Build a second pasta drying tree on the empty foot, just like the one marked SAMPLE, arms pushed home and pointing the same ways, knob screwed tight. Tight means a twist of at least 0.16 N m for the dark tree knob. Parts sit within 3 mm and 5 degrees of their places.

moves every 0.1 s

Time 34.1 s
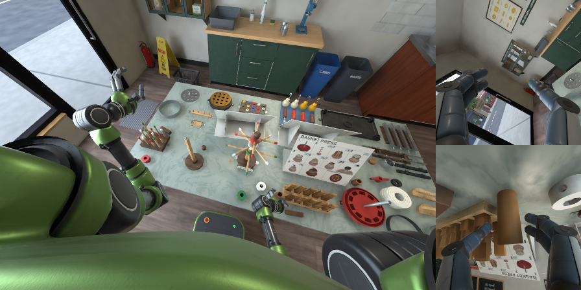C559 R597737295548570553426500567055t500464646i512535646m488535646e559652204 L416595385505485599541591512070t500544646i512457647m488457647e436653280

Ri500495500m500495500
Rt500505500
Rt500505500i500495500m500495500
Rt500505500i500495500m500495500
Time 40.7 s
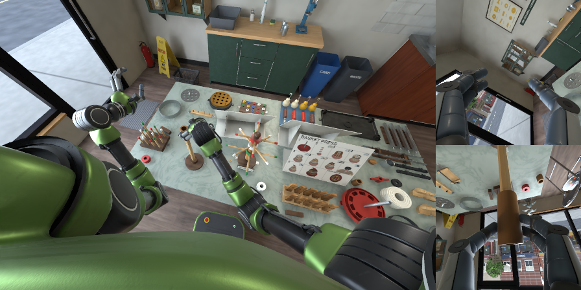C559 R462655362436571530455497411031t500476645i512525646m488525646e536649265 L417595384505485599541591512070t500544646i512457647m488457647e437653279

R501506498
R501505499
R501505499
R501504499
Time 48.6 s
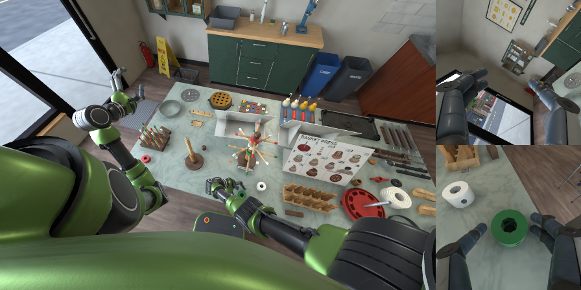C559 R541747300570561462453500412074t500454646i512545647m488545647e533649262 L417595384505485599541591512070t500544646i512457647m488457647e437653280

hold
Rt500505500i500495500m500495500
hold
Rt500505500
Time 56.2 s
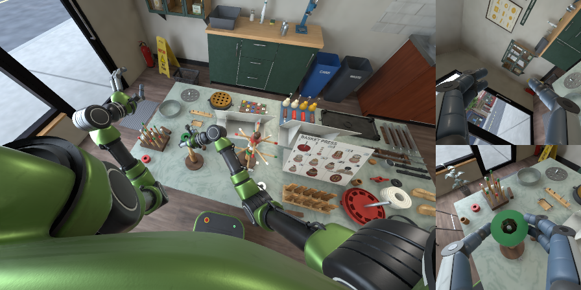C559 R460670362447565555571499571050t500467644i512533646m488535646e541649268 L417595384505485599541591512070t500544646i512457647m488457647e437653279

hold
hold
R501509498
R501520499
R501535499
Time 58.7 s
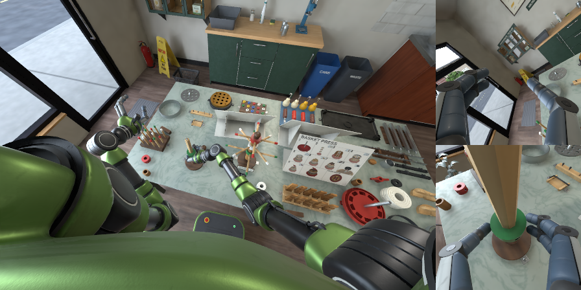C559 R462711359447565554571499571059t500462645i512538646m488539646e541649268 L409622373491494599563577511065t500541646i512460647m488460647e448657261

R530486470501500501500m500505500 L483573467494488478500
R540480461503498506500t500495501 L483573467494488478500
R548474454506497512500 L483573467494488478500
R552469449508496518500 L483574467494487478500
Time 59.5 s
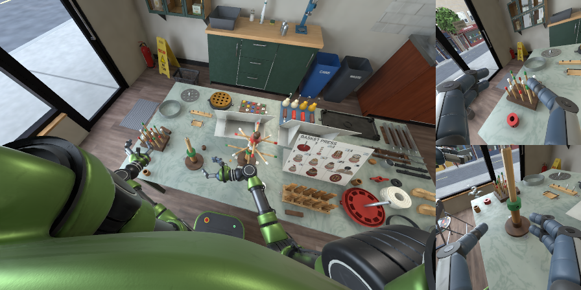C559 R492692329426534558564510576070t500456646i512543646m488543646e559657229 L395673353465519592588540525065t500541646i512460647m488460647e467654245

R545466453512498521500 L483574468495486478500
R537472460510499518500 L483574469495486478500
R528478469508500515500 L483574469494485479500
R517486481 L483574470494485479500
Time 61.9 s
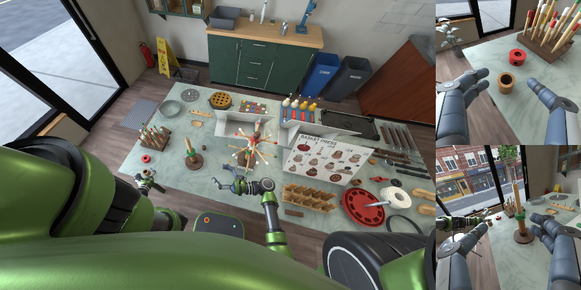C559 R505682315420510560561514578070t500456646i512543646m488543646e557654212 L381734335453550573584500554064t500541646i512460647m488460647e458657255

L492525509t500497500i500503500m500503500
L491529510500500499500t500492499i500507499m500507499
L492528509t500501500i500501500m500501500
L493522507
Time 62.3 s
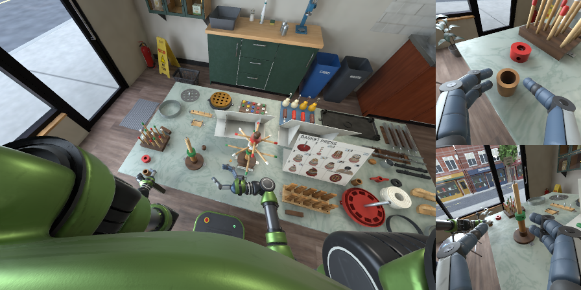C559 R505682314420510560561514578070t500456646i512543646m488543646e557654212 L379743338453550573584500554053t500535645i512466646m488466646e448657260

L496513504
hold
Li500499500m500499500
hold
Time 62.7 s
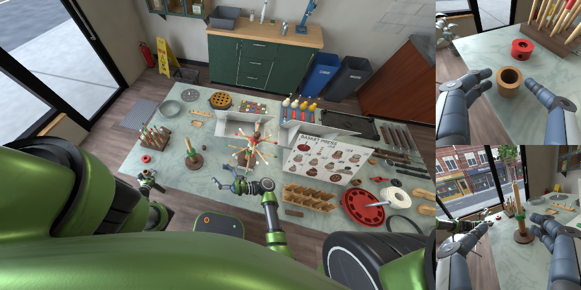C559 R505682314420510560561514578070t500456646i512543646m488543646e557654212 L378745339453550573584500554055t500537645i512465646m488465646e444657262

hold
hold
Lt500495500i500505500m500505500
hold
Lt500495500
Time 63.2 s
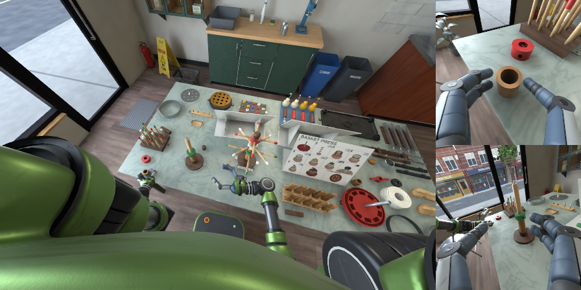C559 R505682314420510560561514578070t500456646i512543646m488543646e557654212 L378745339453550573584500554049t500534645i512467646m488467646e444657262

Lt500495500i500504500m500504500
Lt500496500i500504500m500504500
Lt500495500i500504500m500504500
Lt500496500i500504500m500504500
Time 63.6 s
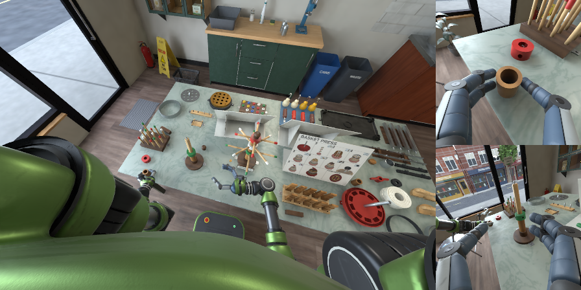C559 R505682314420510560561514578070t500456646i512543646m488543646e557654212 L378745339453550573584500554039t500528645i512472646m488472646e444657262

Lt500496500i500504500m500504500
Lt500501500i500504500m500504500
Lt500499500i500500501m500500501
Lt500488496i500507498m500508498
Lt500476491i500515495m500516495
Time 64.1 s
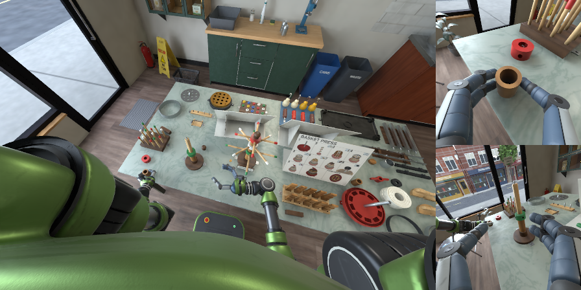C559 R505682315420510560561514578070t500456646i512543646m488543646e557654212 L378745339453550573584500554034t500525645i512475646m488474647e444657262

Lt500471487i500522492m500523492
Lt500473488i500522492
L501493499t500474489i500523492m500524491
L501480499
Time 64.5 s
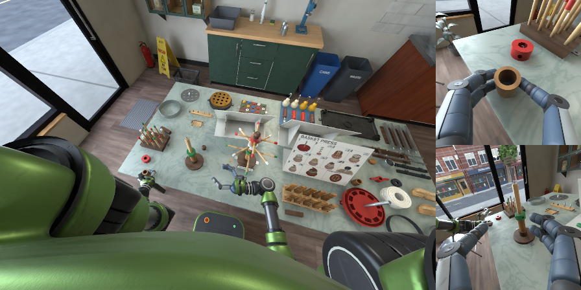C559 R505682314420510560561514578070t500456646i512543646m488543646e557654212 L378744339453550573584500554032t500523644i512475646m488474646e444657261

L506464501500502500500
L514449504501505500500
L527441507501510500500
L539438511501515500500
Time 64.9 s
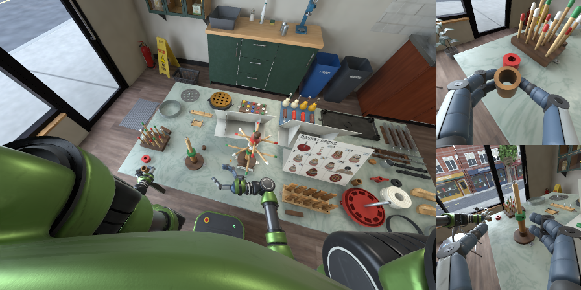C559 R505682315420510560561514578070t500456646i512543646m488543646e557654212 L383728341459550576588499548032t500523644i512475646m488474646e455657256

L547438513501519500500
L552439515501520500500
L553440516501521500500
L554441516501521499500
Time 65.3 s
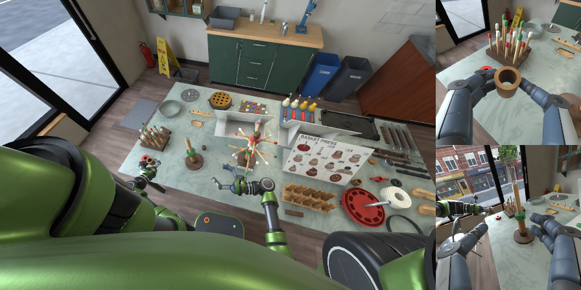C559 R505682315420510560561514578070t500456646i512543646m488543646e557654212 L401708346476550583596499528032t500523644i512475646m488474646e465655249

L555442516501522499500
L556442516501522499500
L556442516501522500500
L556442516501522500500
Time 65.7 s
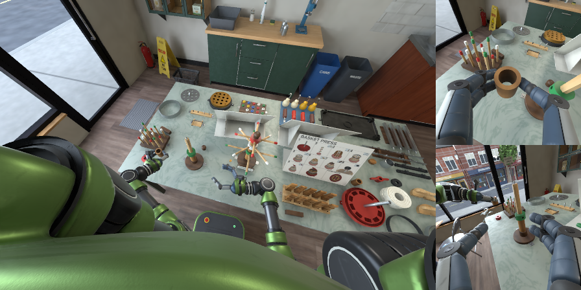C559 R505682315420510560561514578070t500456646i512543646m488543646e557654212 L420688351497550586600499504032t500523644i512475646m488474646e466654244

L556442515501523500500
L556443515501523500500
L556443515501523500500
L557445515501523500500
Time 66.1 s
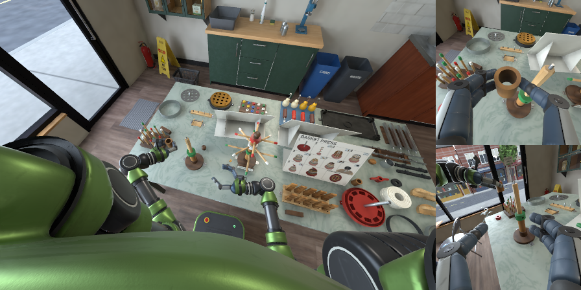C559 R505682315420510560561514578070t500456646i512543646m488543646e557654212 L439669356519550584598499479032t500523644i512475646m488474646e462655243

L555450514501521500500
L550458513501519500500t500475490
L541473511501516500500
L530489509501512500500
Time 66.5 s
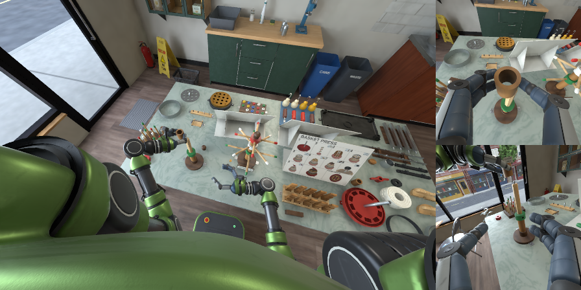C559 R505682314420510560561514578070t500456646i512543646m488543646e557654212 L456657360535550579591500459032t500523644i512475646m488474646e455656249

L519504505500508500500
L510512502
L504512500
L501508499
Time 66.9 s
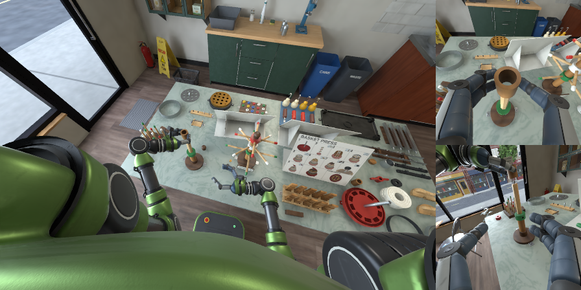C559 R505682314420510560561514578070t500456646i512543646m488543646e557654212 L459660361539550577589500455032t500523644i512475646m488474646e454656250

hold
hold
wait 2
L500501499500500501500
L501503500499500503500
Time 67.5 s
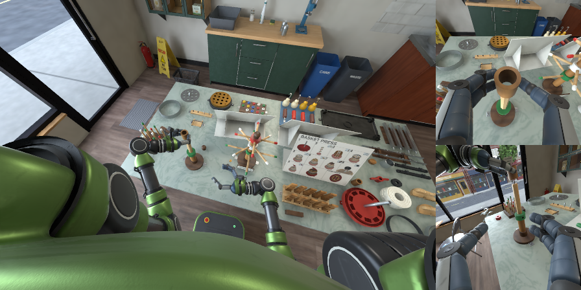C559 R505682314420510560561514578070t500456646i512543646m488543646e557654212 L459661361539551577589501455032t500523644i512475646m488474646e454656250

L501505500498500504500
L501506500
L501507499
L500507499499500501500
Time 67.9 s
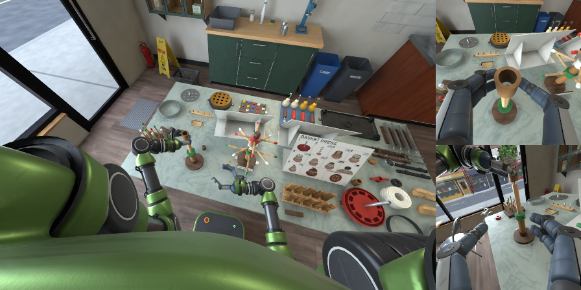C559 R505682314420510560561514578070t500456646i512543646m488543646e557654212 L460663361537553576589503454032t500523644i512475646m488474646e454656250

L500507499t500476491i500523491m500525490
L500506499
L500505499
L500505499
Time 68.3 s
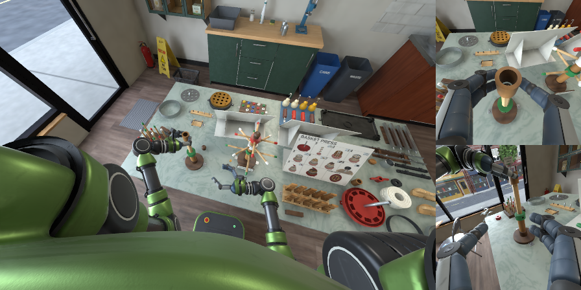C559 R505682314420510560561514578070t500456646i512543646m488543646e557654212 L460665361537554576589503454032t500524644i512476646m488475646e454656250

L500505499
L500505499
L500505499
L500505499
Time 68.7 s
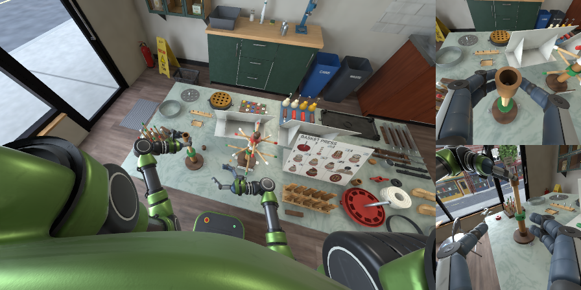C559 R505682314420510560561514578070t500456646i512543646m488543646e557654212 L459667361537554576589503454032t500524644i512476646m488475646e454656249

hold
hold
hold
L500510498
L500522498
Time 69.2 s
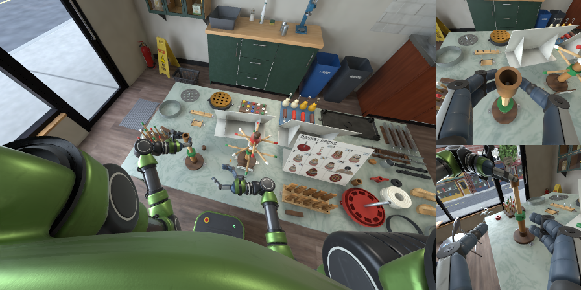C559 R505682314420510560561514578070t500456646i512543646m488543646e557654212 L459669361537554576589503454032t500524644i512476646m488475646e454656249

L500537499
L501547499
L501554499
L501556498
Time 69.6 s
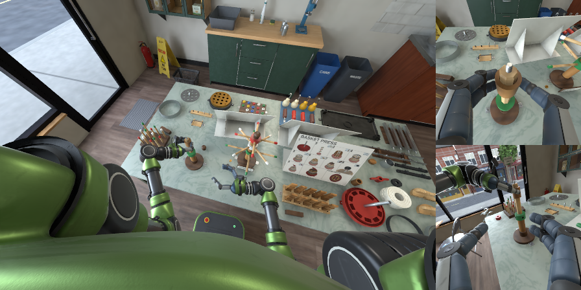C559 R505682314420510560561514578070t500456646i512543646m488543646e557654212 L460683362537554576589503454032t500524644i512476646m488475646e455656247

L500552499
L500546499
L500535499
L500525498
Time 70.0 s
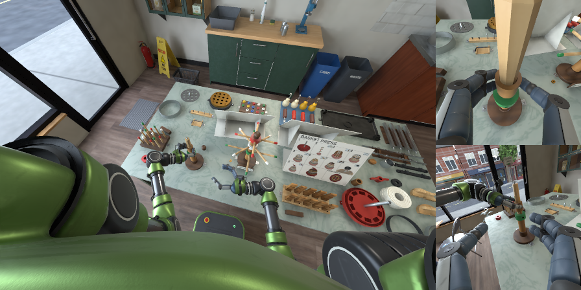C559 R505682314420510560561514578070t500456646i512543646m488543646e557654212 L460699361537554576589503454032t500524644i512476646m488475646e454656248

L500514498
hold
hold
L500500499
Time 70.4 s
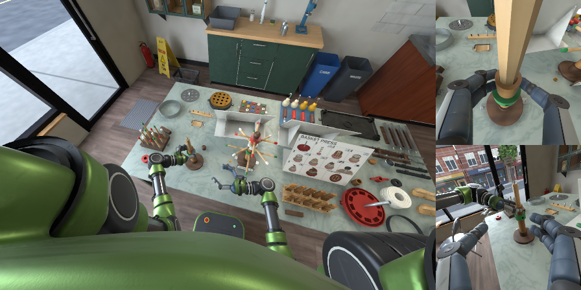C559 R505682315420510560561514578070t500456646i512543646m488543646e557654212 L460703361537554576589503454032t500524644i512476646m488475646e454656248

hold
hold
R505506498502499493500t500494500i500506500m500506500 Lt500487496i500511496m500512496
R511513496504498484500 L500501499t500501500i500501500m500501500
R519522494506496474500 Lt500501500i500499500m500499500
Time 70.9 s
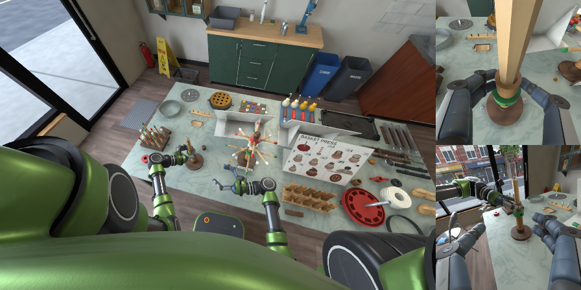C559 R507685314421516559560506579080t500451646i512548646m488548646e557654212 L460703361537554576589503454035t500526644i512475646m488474646e454656248

R525527493508495466500 L500501498t500502500i500498500m500498500
R531531492509493460500 L497498493t500503500i500497500m500496500
R535533490510492456500 L494496485t500507500i500493500m500493500
R539533489509491454500 L489493475t500507500i500493500
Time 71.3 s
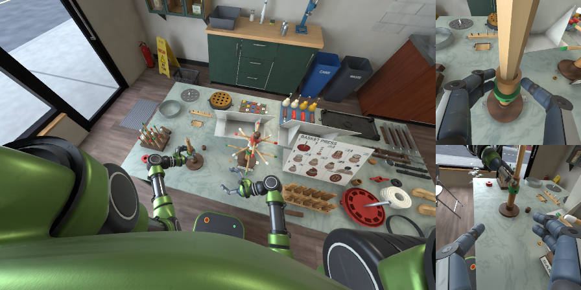C559 R518696311430545556549472583081t500450646i512549646m488549646e555653210 L458703358537554575589503454045t500531644i512470646m488469646e455656247

R541532487509491453500 L484493468t500505501
R543530487509490453500 L473498462500497502500i500497501
R545528487508489453500 L463506460498493505500
R547526488507488453500 L452516461497489509500t500501500
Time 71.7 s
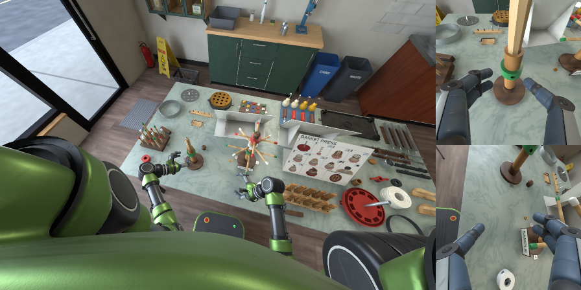C559 R533707307456571554515446583081t500450646i512549646m488549646e556652206 L448703347532556577591505458052t500535645i512466647m488466646e461655242

R548525489506487453500 L445523465496486511500
R547524492505486454500 L441529469495484512500
R546524495504485454500 L441531471495484513500
R545524500503484454500 L443530474495484513500
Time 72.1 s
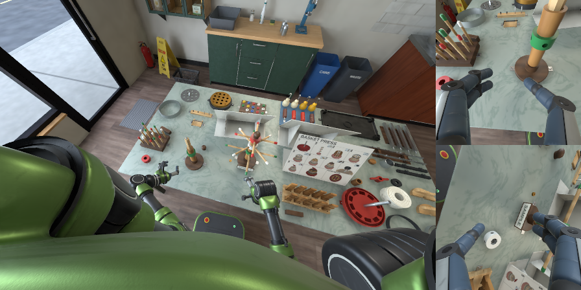C559 R549716304488584554472445579081t500450646i512549646m488549646e561651203 L429712336511562578595516474052t500535645i512466647m488466646e468654242

R543524504502483454500 L448527476495486512500
R541524507500482454500 L457522480495488510500
R538524509498482455500 L466517484496491508500
R535524511496483457500 L479510490
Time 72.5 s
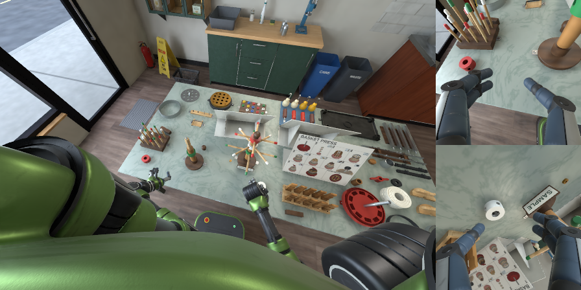C559 R564724306521582554434471569082t500450646i512549646m488549646e566652207 L414720330494566575596525485052t500535645i512466647m488466646e470654246

R531524511495485461500 L490505495
R523527510495489471500
R516528508497493482500 L499500500
R508521505
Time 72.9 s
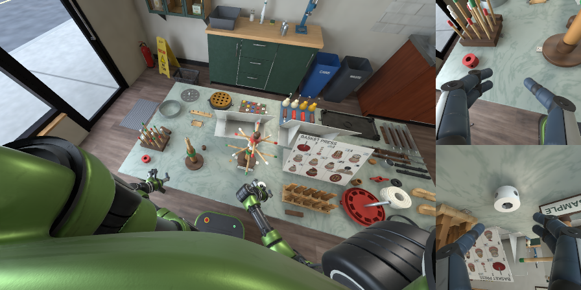C559 R573732309539575553421498561082t500450646i512549646m488549646e565655216 L413720329493566575595526486052t500535645i512466647m488466646e470654246

hold
R501504500499500499500
R500501499
R500500499
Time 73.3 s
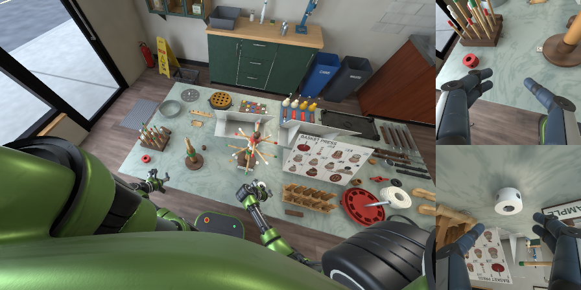C559 R573734310541575553421500561082t500450646i512549646m488549646e564655218 L412720329493566575595527486052t500535645i512466647m488466646e470654246

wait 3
L500500500
hold
hold
R501508501501500500500t500502500i500497500m500497500
R502518503t500513499i500490500m500490500
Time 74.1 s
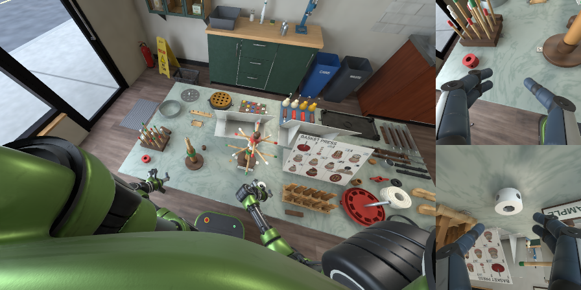C559 R573734310541575553421500561081t500450646i512549646m488548646e564655218 L412720330493566575595526486052t500535645i512466647m488466646e470654246

R503527505501501500500t500503500i500497500m500497500
R504531506t500515499i500488500m500488500
R503528506500501500500t500496500i500502500m500502500
R503523504500501500500
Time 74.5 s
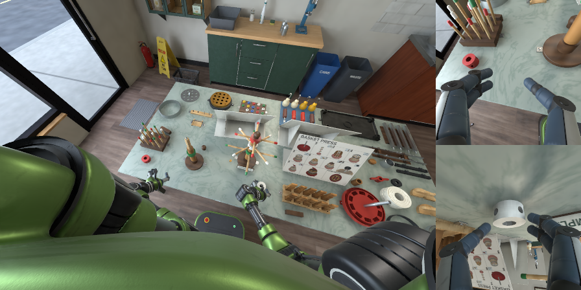C559 R575744312541574553421500561061t500462645i512539647m488539646e562656224 L412720330493566575595527486052t500535645i512466647m488466646e470654246

R502513502
R501506501
hold
R500501499
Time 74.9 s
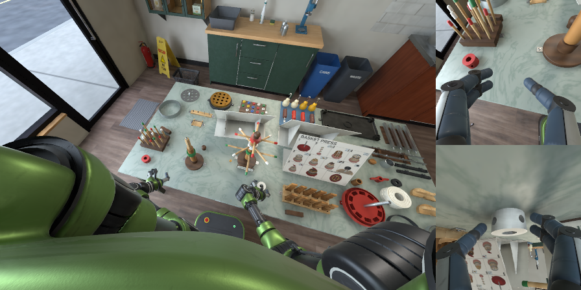C559 R575747313542574553422500562073t500454645i512544646m488544646e561657227 L412720330493566575595526486052t500535645i512466647m488466646e470654246

hold
Ri500502500
Rt500505500i500495500m500495500
hold
Rt500505500i500495500m500495500
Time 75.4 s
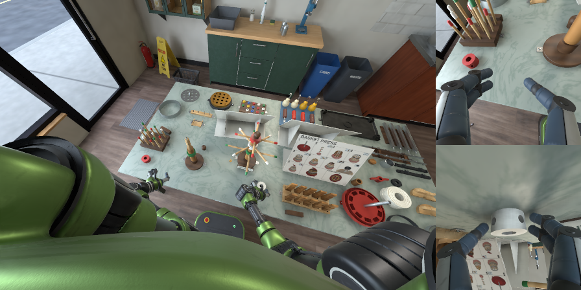C559 R575747313541574553422499562067t500458645i512543646m488541646e561656227 L413721330493566575595526486052t500535645i512466647m488466646e470654246

Rt500505500i500495500m500495500
Rt500505500i500495500m500495500
Rt500505500i500499500m500495500
Rt500505500m500495500
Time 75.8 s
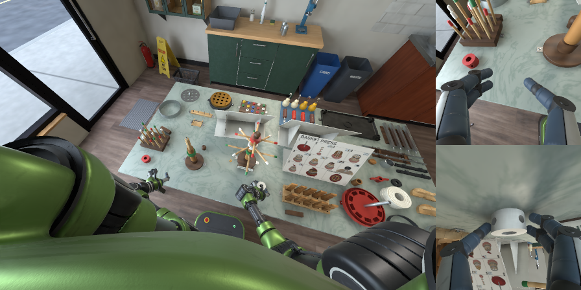C559 R575747313541574553422499562059t500463645i512542646m488536646e561657227 L413720330493566575595526486052t500535645i512466647m488466646e470654246

Rt500505500m500495500
Ri500496500
Rt500516496i500486499m500488498
Rt500526492i500477497m500479495
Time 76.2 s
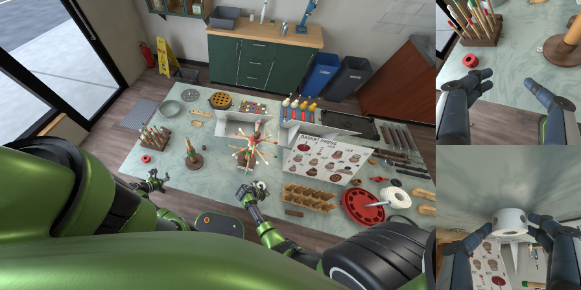C559 R575747313541574553422499562052t500468645i512537646m488536647e561657227 L413720330493566575595526486052t500535645i512466647m488466646e470654246

Rt500529490i500476496m500474493
R501494498t500529490i500478496m500470492
R501484498
R495476502500500501500
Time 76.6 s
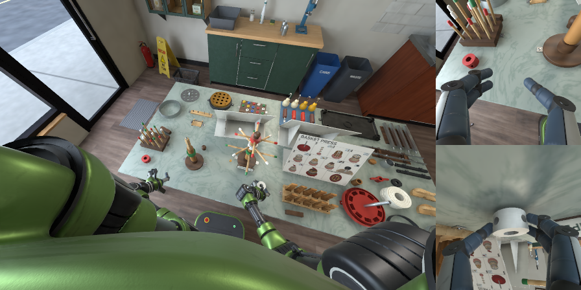C559 R575745312541574553422500562050t500469644i512536646m488535647e561656226 L412720330493566575595526486052t500535645i512466647m488466646e470654246

R484475506501500502500
R469483511501500504500
R455494515502501507500
R445501519502502511500
